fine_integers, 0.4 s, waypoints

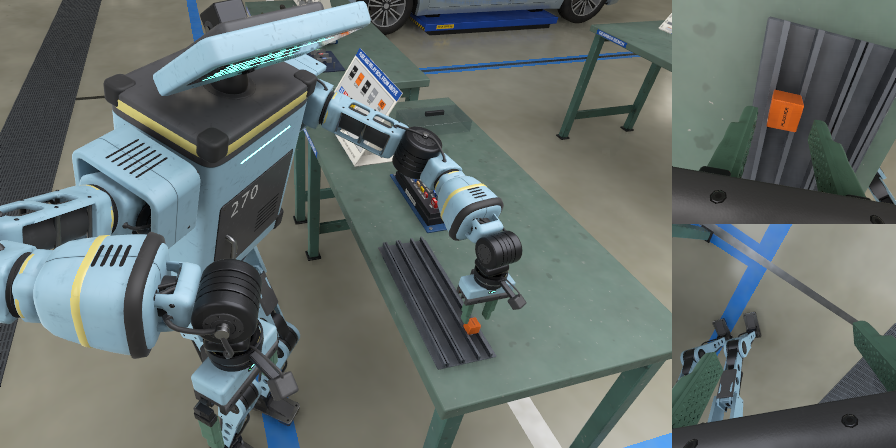R 372 -425 332, 0 0 -100, 0 -100 0, 110. L 598 134 72, 0 0 -100, -73 -69 0, 44. Base. Camera 633 -694 952, -34 69 -64, 88 47 4
37233,-42520,33209,31406,-3,28,11000,59756,13392,7231,-28832,12419,52,4387,0,0,0

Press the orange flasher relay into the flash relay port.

37236,-42495,33206,31411,-4,27,11000,59757,13454,6311,-28831,12426,16,4387,-9,-2,2
